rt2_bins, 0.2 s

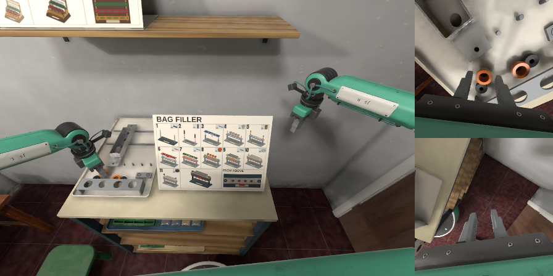R 616 -417 158, 1 0 -100, 53 -85 0, 27. L 550 398 38, 0 0 -100, -77 -64 0, 43. Base. Camera 135 -7 628, 69 -6 -72, -8 -100 0

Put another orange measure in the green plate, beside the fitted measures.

0 128 128 128 128 128 128 192 128 128 124 128 128 128 156 128 128 128
